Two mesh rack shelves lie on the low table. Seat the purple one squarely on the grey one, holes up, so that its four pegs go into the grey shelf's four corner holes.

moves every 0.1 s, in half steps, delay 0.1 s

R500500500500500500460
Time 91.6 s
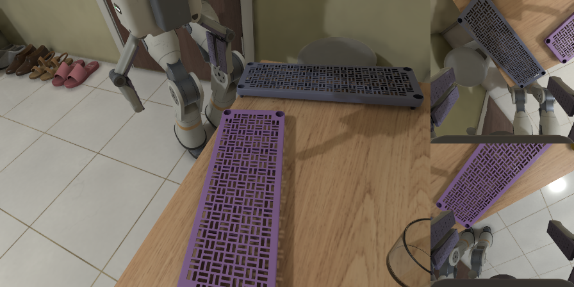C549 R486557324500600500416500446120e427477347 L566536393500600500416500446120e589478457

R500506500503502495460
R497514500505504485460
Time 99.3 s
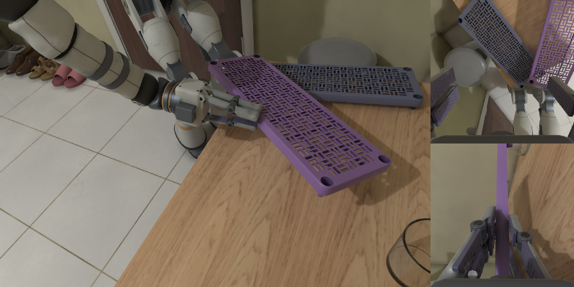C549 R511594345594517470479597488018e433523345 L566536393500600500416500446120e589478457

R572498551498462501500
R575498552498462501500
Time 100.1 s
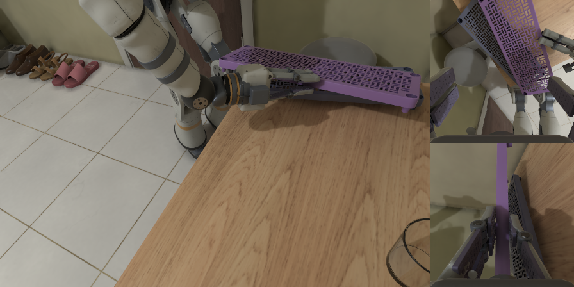C549 R543594367595520524486596475018e459521351 L566536393500600500416500446120e589478457

R553502536500478500500
R545502530500482500500
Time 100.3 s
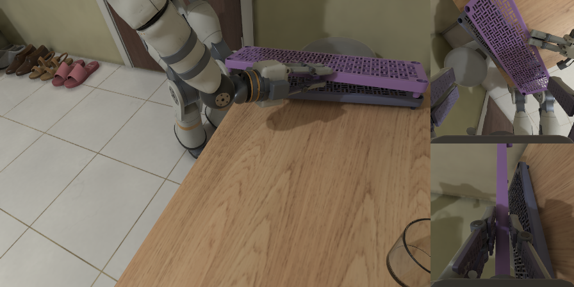C549 R550595372591521534488595473018e466522355 L566536393500600500416500446120e589478457

R537502524500486500500
R530502519500488500500
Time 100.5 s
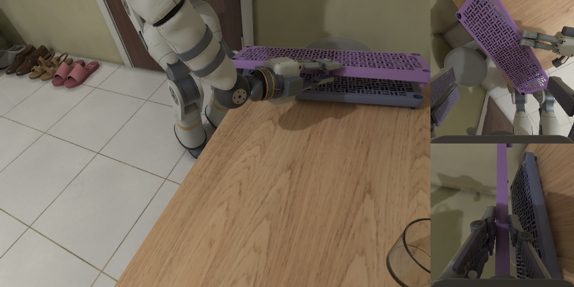C549 R555595375589522541490595472018e471524359 L566536393500600500416500446120e589478457

R515502511
hold
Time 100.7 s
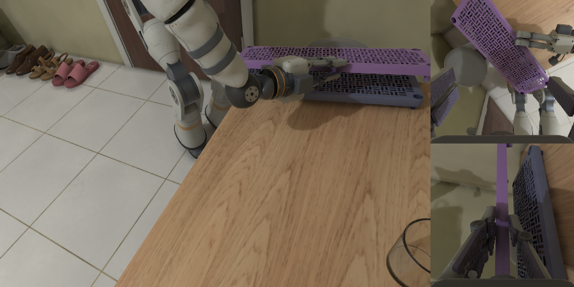C549 R558595378586522545491595471018e474526362 L566536393500600500416500446120e589478457

R500498500500500500500
hold
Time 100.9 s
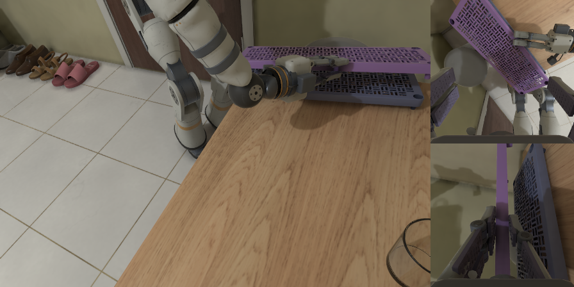C549 R559596378586522545491595471018e474526362 L566536393500600500416500446120e589478457

hold
R499506498501500502500
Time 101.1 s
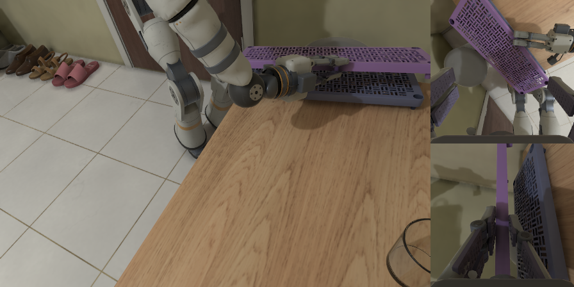C549 R559595378586522546491595470018e475525362 L566536393500600500416500446120e589478457

R496514498
R496520498
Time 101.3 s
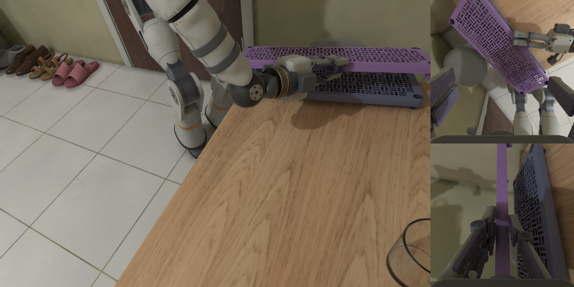C549 R559596378586523546491595470018e475526363 L566536393500600500416500446120e589478457

R497522497
R500522497
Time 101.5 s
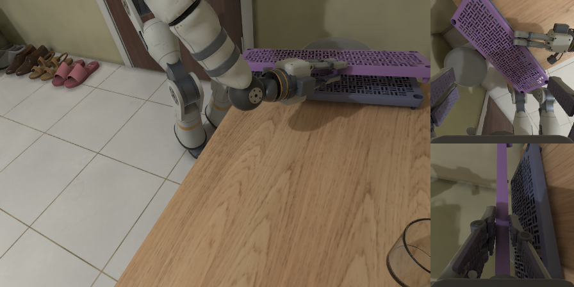C549 R558597378586523546491595471018e474528364 L566536393500600500416500446120e589478457

R499522498501500502527
R500516497
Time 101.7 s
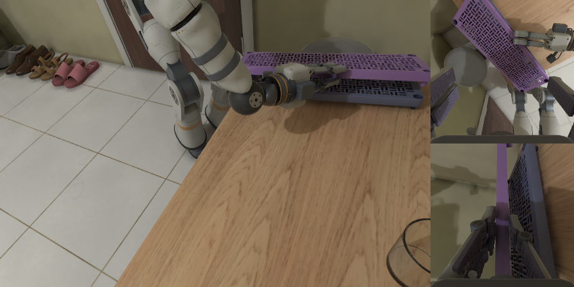C549 R558600378586523546491595471018e474531365 L566536393500600500416500446120e589478457

R500510497
hold
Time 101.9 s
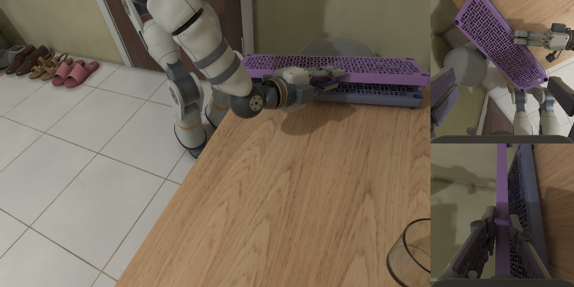C549 R558602377586523546490595471018e474533366 L566536393500600500416500446120e589478457

hold
hold
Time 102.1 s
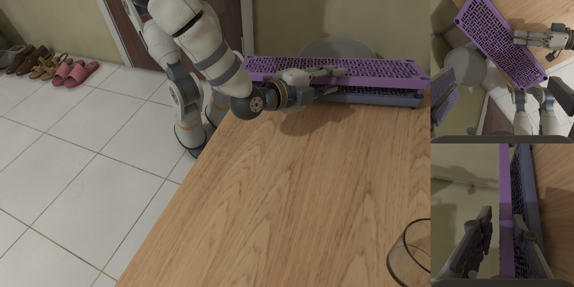C549 R558603377586523546490595471041e474534367 L566536393500600500416500446120e589478457

hold
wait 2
R500500500490500501500
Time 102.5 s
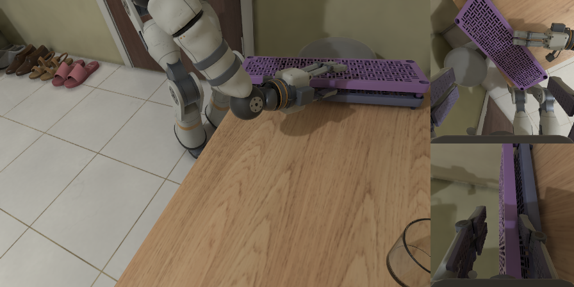C549 R558603377586523546490595471046e474534367 L566536393500600500416500446120e589478457

R501500502479500503500
R501500504470500508500
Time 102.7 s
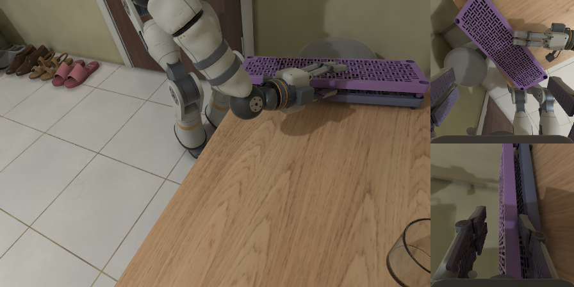C549 R558603377586524546490594469046e475533366 L566536393500600500416500446120e589478457

R501502507465500509500e504448480
R501502507465500509500
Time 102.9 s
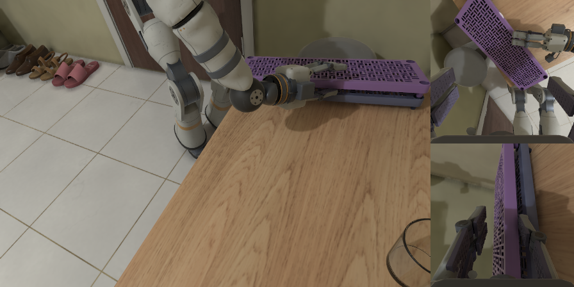C549 R558603378585531542488590459046e475528364 L566536393500600500416500446120e589478457

R501502504470498508500
R498502501481498506500
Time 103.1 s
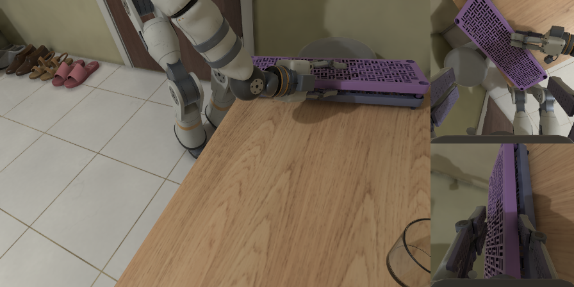C549 R558603378584539538485584448046e476523362 L566536393500600500416500446120e589478457

R499504498
R499508496
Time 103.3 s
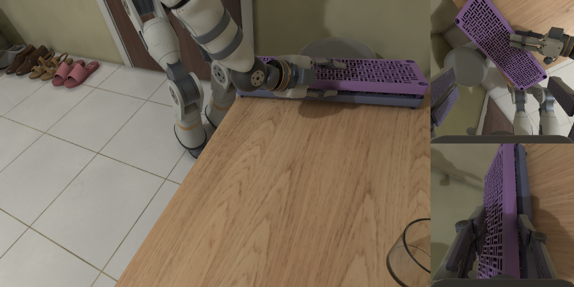C549 R558603379583543535483580442046e476520362 L566536393500600500416500446120e589478457

R499508496
R498506494
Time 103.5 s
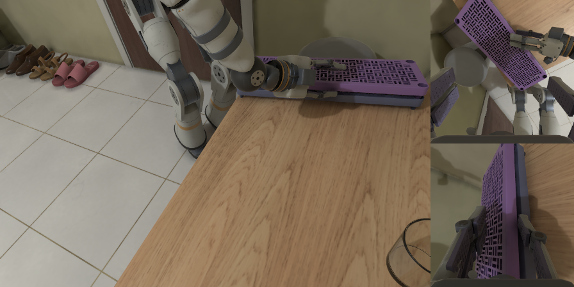C549 R558604378583544535483579441046e476521362 L566536393500600500416500446120e589478457

R498506491
R496504490
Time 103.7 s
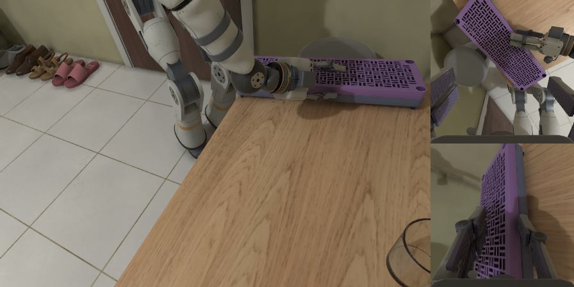C549 R558605378583544535483579441046e476521362 L566536393500600500416500446120e589478457

R496500490
R492494485
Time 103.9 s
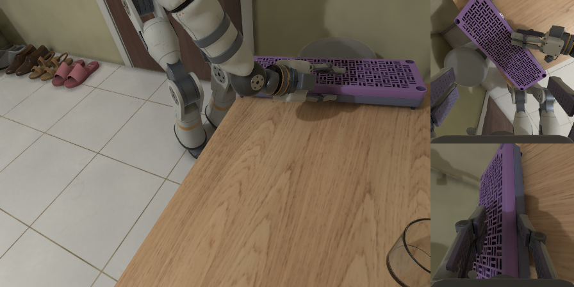C549 R558605377583544535483579441046e476522362 L566536393500600500416500446120e589478457

R486488481
R469470468
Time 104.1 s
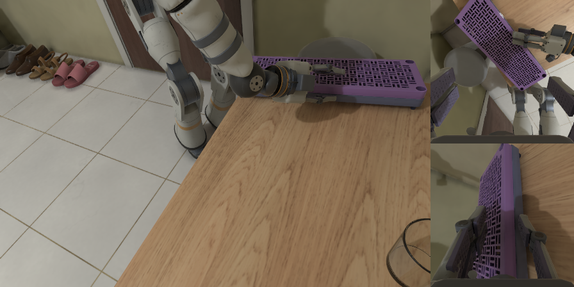C549 R557605375583544535483579441046e476521362 L566536393500600500416500446120e589478457

R452450460500500500540
R439434458500500500540e455426455
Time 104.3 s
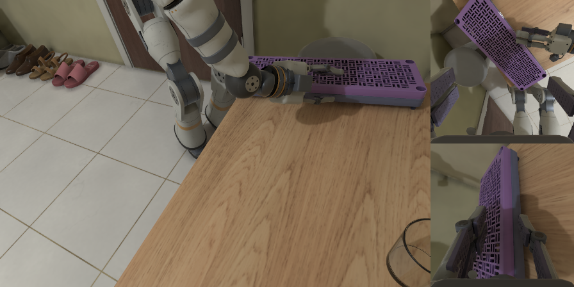C549 R554602372583544535483579441046e474518359 L566536393500600500416500446120e589478457

R436432463500498500540e452426460
R444438472500498500540
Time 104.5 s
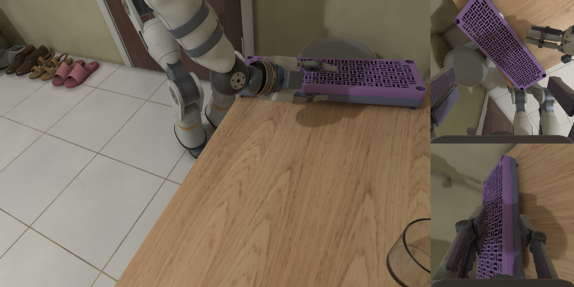C549 R548596368583544534482579441046e469510355 L566536393500600500416500446120e589478457

R456452480500498500540
R478472490502498499540
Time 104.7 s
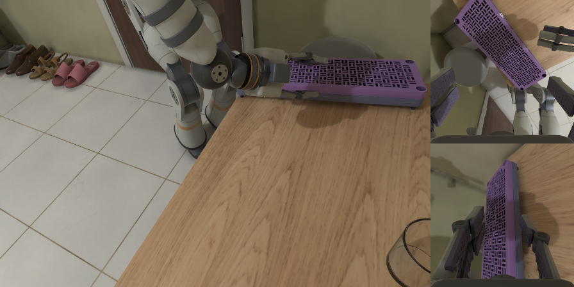C549 R541589364583545534482578440061e464503351 L566536393500600500416500446120e589478457

R492490497503498500536
hold
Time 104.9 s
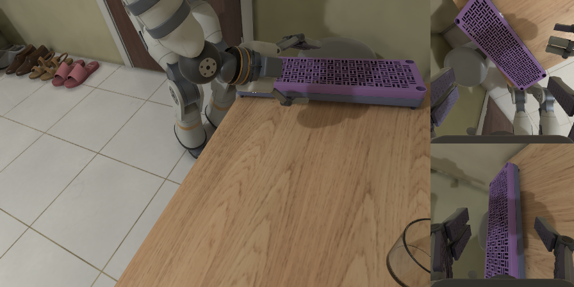C549 R539585363583544534483578440100e462499350 L566536393500600500416500446120e589478457

R500500500500500500500
hold
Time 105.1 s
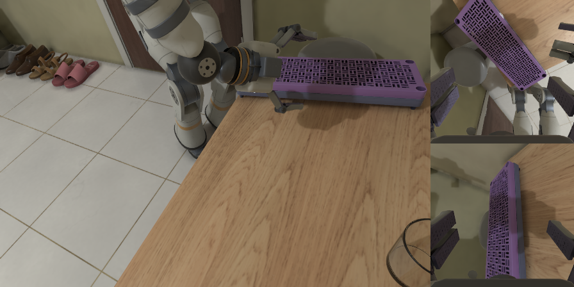C549 R538585363583544535483579441120e462499350 L566536393500600500416500446120e589478457

hold
hold
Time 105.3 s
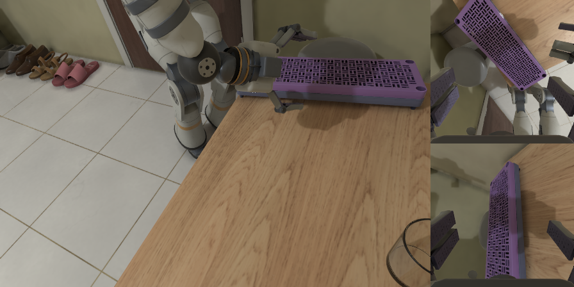C549 R538585363583544535483579441120e462499350 L566536393500600500416500446120e589478457

hold
hold
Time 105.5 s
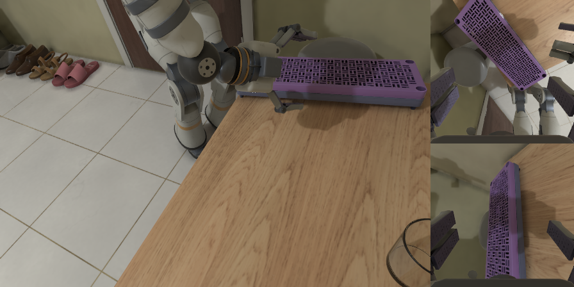C549 R538585363583544535483579441120e462499350 L566536393500600500416500446120e589478457

hold
hold
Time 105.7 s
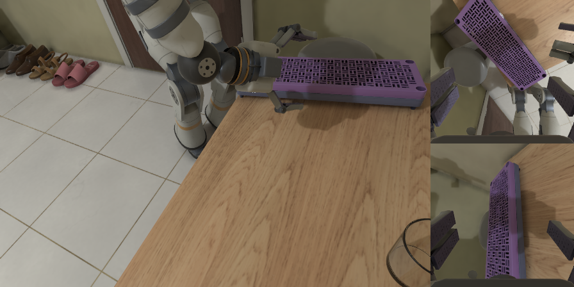C549 R538585363583544535483579441120e462499350 L566536393500600500416500446120e589478457

hold
hold
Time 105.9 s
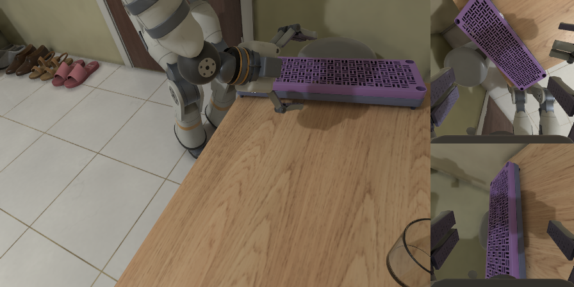C549 R538585363583544535483579441120e462499350 L566536393500600500416500446120e589478457

done
